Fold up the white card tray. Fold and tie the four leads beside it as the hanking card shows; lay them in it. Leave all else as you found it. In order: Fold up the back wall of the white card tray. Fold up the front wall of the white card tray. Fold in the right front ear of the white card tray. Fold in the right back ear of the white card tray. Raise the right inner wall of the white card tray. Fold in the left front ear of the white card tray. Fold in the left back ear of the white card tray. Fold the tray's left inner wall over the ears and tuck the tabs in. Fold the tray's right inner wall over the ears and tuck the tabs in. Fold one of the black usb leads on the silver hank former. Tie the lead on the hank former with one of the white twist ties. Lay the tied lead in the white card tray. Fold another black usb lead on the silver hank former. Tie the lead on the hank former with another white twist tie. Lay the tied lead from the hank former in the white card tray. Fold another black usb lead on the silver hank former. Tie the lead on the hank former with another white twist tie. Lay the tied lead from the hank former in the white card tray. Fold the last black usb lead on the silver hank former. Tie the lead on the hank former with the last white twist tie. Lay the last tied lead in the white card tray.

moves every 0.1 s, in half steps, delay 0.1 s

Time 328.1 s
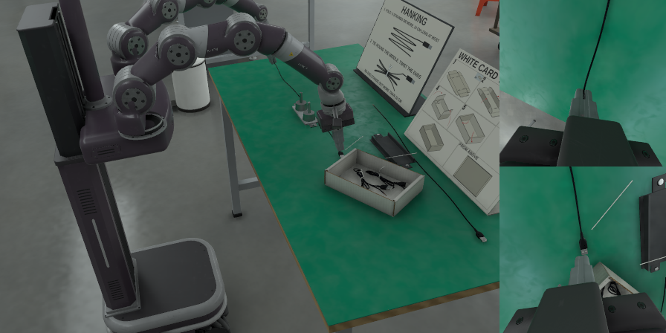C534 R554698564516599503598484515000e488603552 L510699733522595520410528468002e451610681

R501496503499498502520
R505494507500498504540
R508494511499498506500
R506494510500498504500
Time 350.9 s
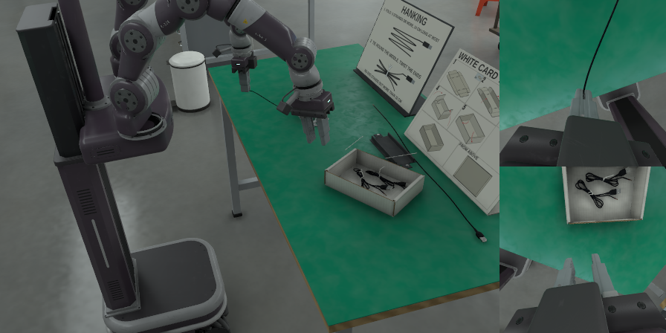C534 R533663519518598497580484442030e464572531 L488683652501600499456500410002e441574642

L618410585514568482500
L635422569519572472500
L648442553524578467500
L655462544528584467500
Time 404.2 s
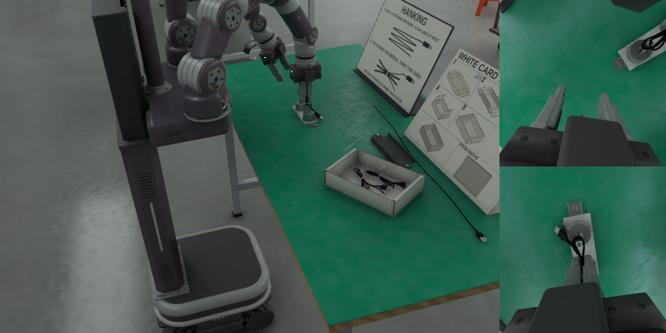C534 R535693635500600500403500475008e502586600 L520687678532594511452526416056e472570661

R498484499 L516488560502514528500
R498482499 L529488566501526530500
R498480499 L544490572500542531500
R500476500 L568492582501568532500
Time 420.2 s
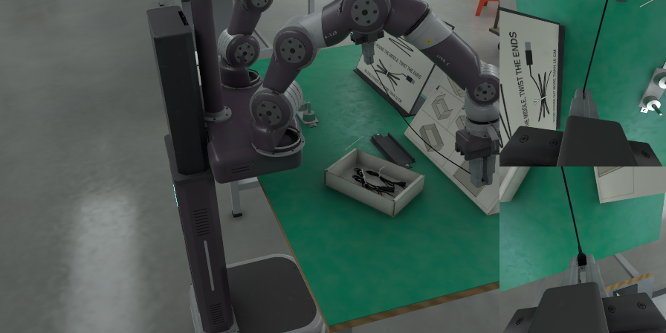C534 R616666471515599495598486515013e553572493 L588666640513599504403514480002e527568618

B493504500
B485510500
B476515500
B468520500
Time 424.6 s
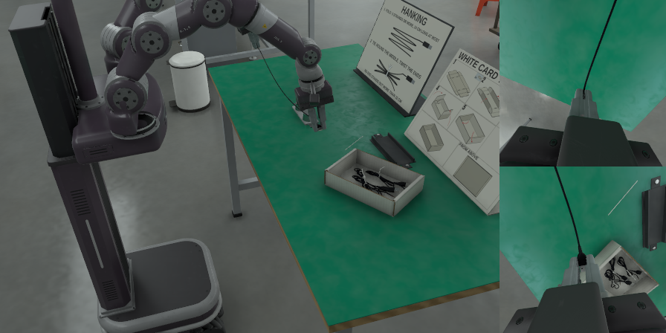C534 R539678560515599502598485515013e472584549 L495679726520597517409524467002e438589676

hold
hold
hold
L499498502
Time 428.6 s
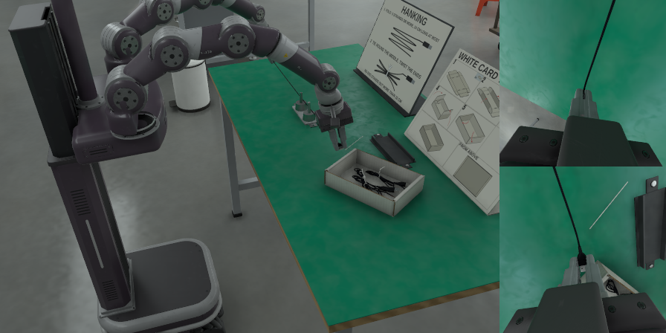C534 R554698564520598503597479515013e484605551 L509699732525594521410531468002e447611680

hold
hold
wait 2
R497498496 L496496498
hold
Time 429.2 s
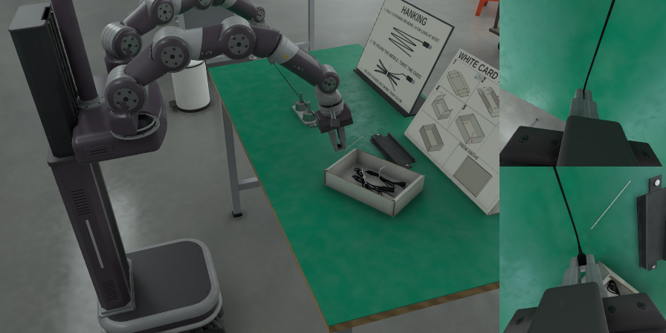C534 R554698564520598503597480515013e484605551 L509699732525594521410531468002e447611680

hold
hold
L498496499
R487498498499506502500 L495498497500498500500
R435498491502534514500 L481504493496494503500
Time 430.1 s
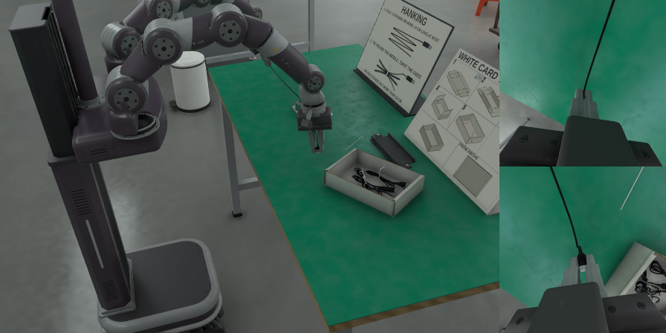C534 R529698563505600500596495473013e475591553 L503701730520596518412526461002e446610681

R355496556501564507500 L484508492496496503500
R363496574501564503500
R373496590501566503500
R387496606501566503500
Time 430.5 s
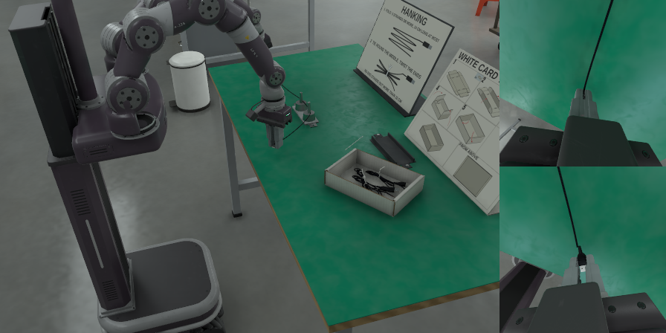C534 R500697576502600499575498433013e462582562 L501703729518597516412524459002e446609681

R403496619501564503500
R419496632503564504500
R437494641504566502500
R457490649502568501500
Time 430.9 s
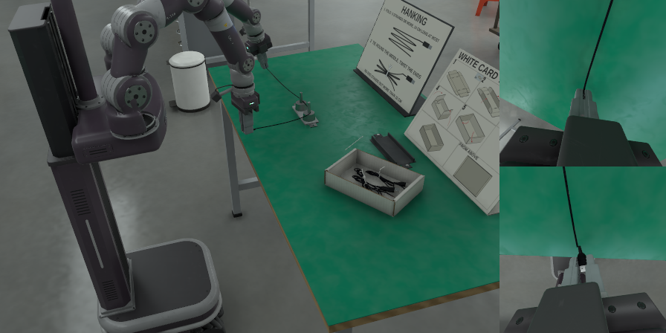C534 R480697604500600499531499405013e452582578 L501703729518597516412524459002e446610681

R476484652504566500500
R498478652507566499500
R517470650513566496500
R541456640522564491500
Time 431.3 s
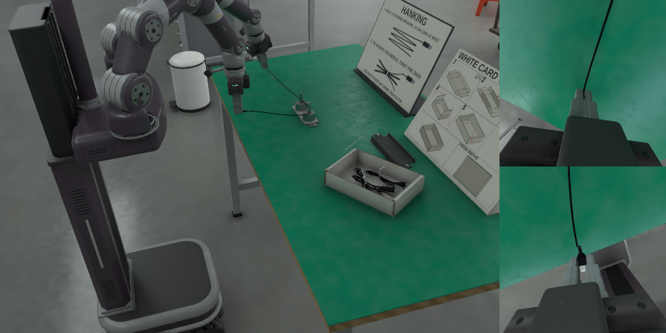C534 R478693632501600500489500401013e448589592 L501703729518597516412524459002e446609681

R562442629531564487500
R582432612539562486500
R599430596543562486500
R616432577544564489500
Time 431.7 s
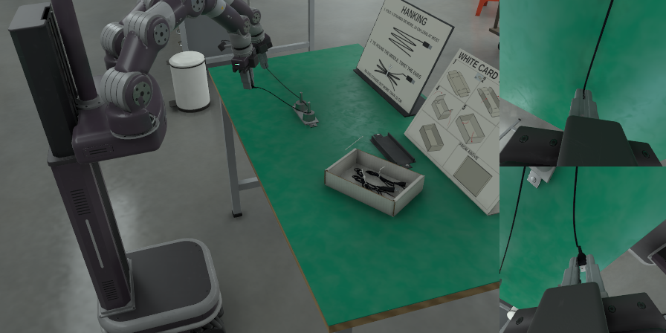C534 R492682657513597519448523417013e451593595 L501703729518597516412524459002e446609681

R627438563545566492500
R635456551548568493500
R638478542550568494500
R629496530553560493500
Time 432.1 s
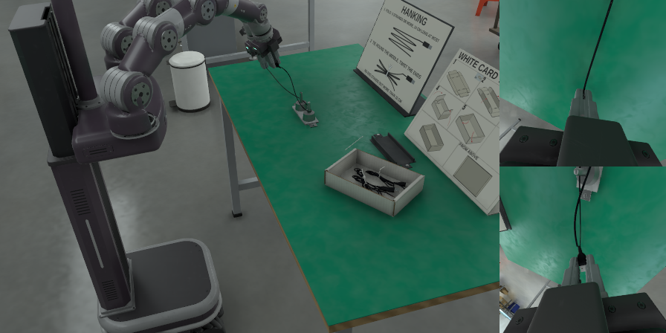C534 R518672670530587538420545461014e460603596 L501703729518597516412524459002e446609681

R613508520551550492500
R574514513538534492500
R538522513524518492500
R517544520519506489500
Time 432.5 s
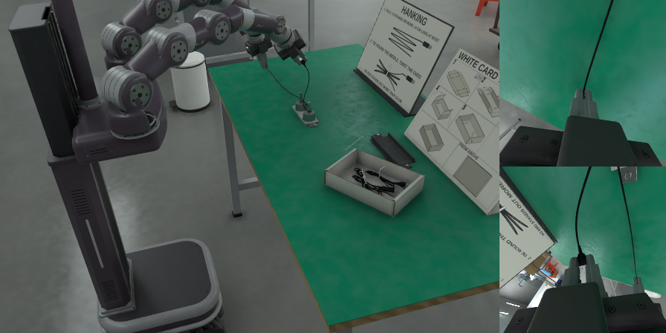C534 R537674675546573550415553501014e465615596 L501703729518597516412524459002e446609681

R509570527518502487500
R489582526511494488500
R460578520498484490500
R426566509473470495500
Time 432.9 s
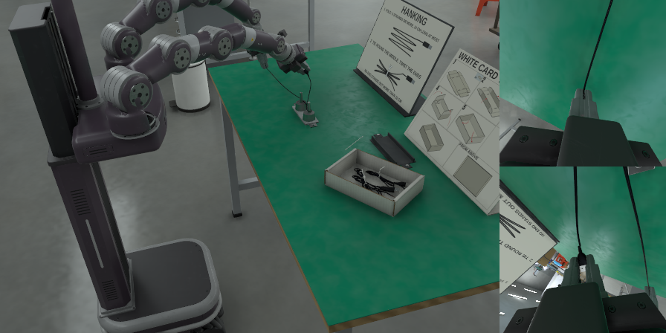C534 R537689680550565557419559504014e464628599 L501703729518597516412524459002e446609681

R401552496453458500500
R401528483445450503500
R408510469444446505500
R407500445440434503500
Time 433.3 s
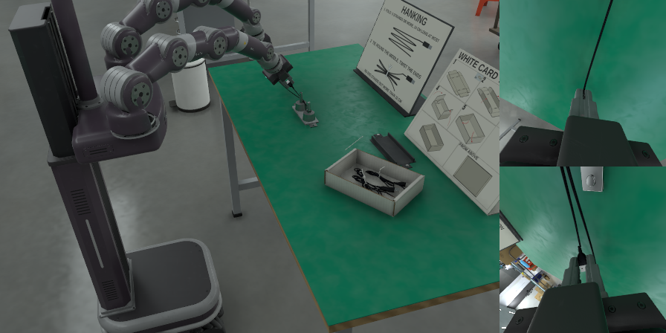C534 R519698679536581546425555462014e460622602 L501703729518597516412524459002e446609681

R403498421438422502500
R412496401442414499500
R428494387448410500500
R453496377456408502500
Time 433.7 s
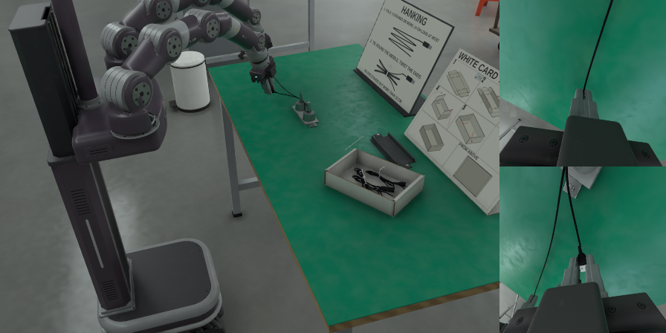C534 R500698660516596521470525408013e456607599 L501703729518597516412524459002e446609681

R476494371461406505500
R503492371471406503500
R525490376479406502500
R547484387485406499500
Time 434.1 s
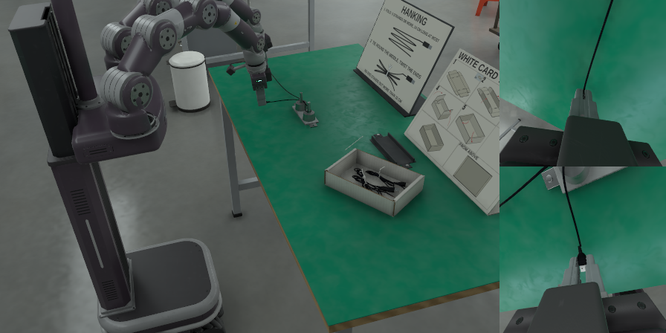C534 R500697634506600507536505407013e459597590 L501703729518597516412524459002e446609681

R565476399489406495500
R586466420493406487500
R599462438496406482500
R605464462498406477500
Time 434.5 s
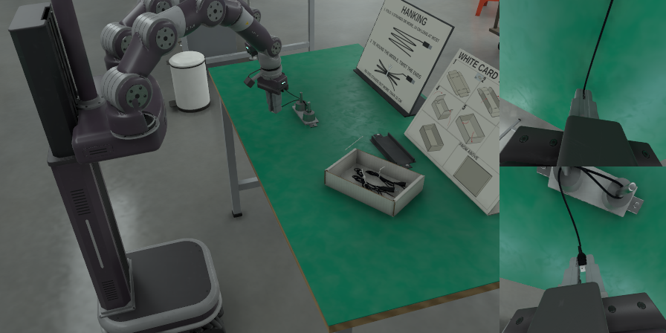C534 R513693619507600506582497442013e466594580 L501703729518597516412524459002e446609681

R608470481498406472500
R606482500495408466500
R602494512493410465500
R592506522491418466500
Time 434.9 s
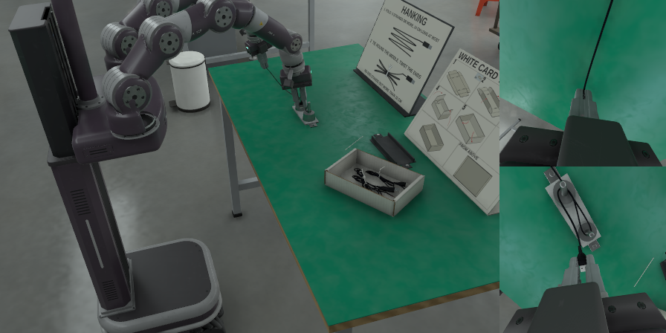C534 R535688617520597512598479505013e473600577 L501703729518597516412524459002e446609681

R578516527491428469500
R554524521495450475500
R535530511497470483500
R519538507498482490500
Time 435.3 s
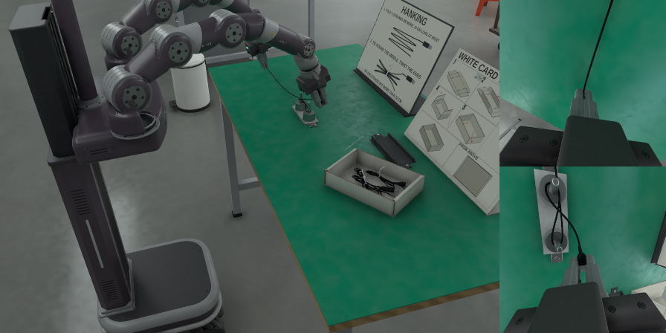C534 R549693622531593519580464547013e477611578 L501703729518597516412524459002e446609681

R507546508498488495500
R494548515497490496500
R486542522498490499500
R487524516
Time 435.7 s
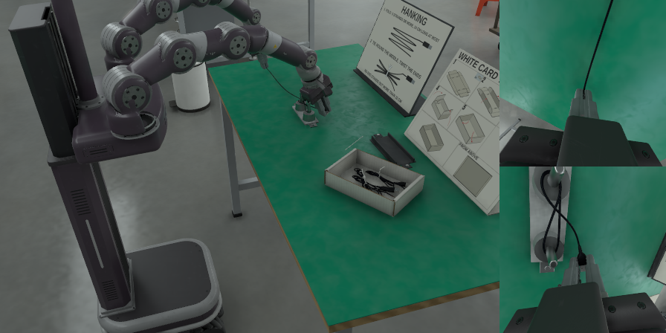C534 R550702625532593519574463556013e478620581 L501703729518597516412524459002e446609681

hold
hold
hold
R499498497
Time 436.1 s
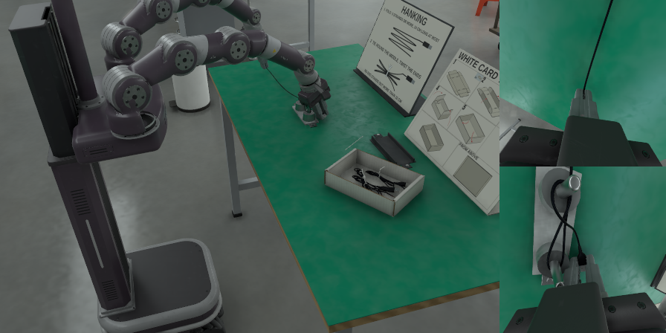C534 R549705627532593520573463557013e478620581 L501702729518597516412524459002e446609681

hold
R499498497500500500504
hold
R497498496500500500510
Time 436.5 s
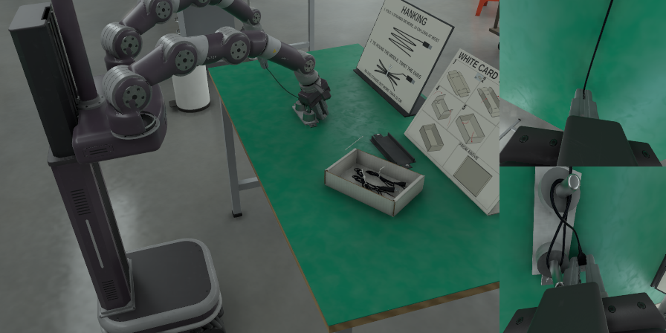C534 R549705627532593520573463557014e478621581 L501703729518597516412524459002e446609681

R497498496500500500506
R495500497500500500500
hold
R501470498
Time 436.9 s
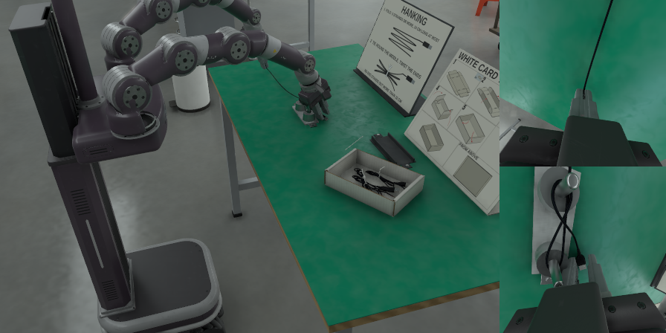C534 R549705627532593520573462557019e478621581 L501703729518597516412524459002e446609681

R504416500
R504386479502506501500 L496498495498494499500
R496398442503518504500 L495498493496486500500
R487426399504532506503 L464494475489474503500
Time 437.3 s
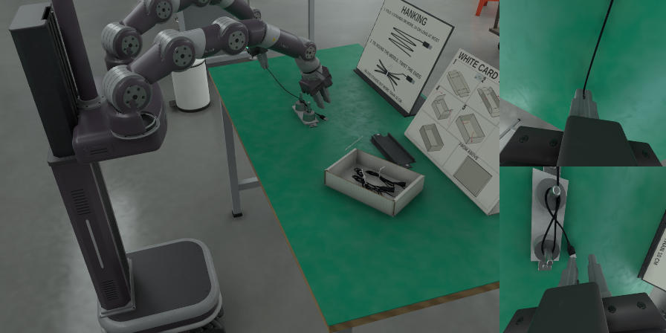C534 R550689624532593520575462554020e476606577 L501703729518597516413523456002e446609681

R479450366503544508500 L407486448479462514500
R472462344503550511500 L365478422476454521500
R469466336503554511500 L355478406476452521500
R469468336503554511500 L363480389483452516500
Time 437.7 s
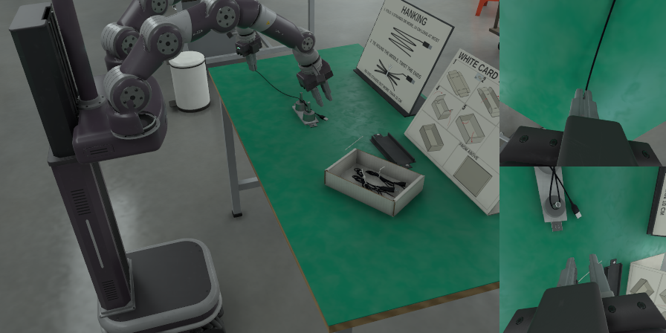C534 R546678597532594513590465527023e471588563 L482700718506600506428509431002e438594677

R471470337503554511500 L376484378489450508500
R469468336503552511504 L390488365494450504500
R469468338503552511500 L402492353496450503500
R469468338503554511506 L417494345495452504500
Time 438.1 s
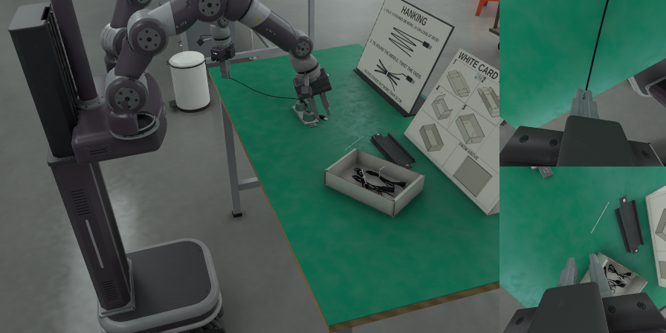C534 R541672564529596505595471491027e466578548 L458697692501600501456502410002e429578665

R470470339503554511500 L433496337495452506500
R469470340503554511500 L449498332495450509500
R469468340503554511500 L464498329496450512500
R473474374503542508500 L483498327499450511500
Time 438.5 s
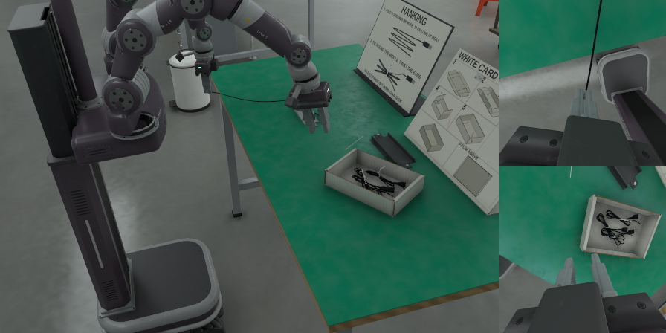C534 R535666531523597499587479455029e462574534 L446697659496600501491500400002e429572646

R485488434500522504500 L499496326502450505500
R494496481 L518494329502450496500
R498498499 L532492332499450488500
L550486337497450487500
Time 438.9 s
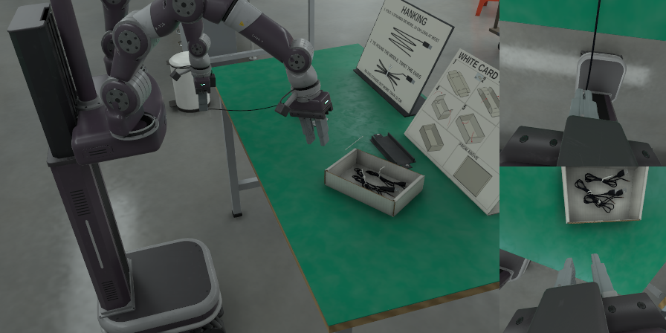C534 R533664518520598497580482443029e462573531 L448696624494600503526505404002e430572622

L565478342494450490500
L583470351494450495500
L597462363495450497500
L608446385495452497500
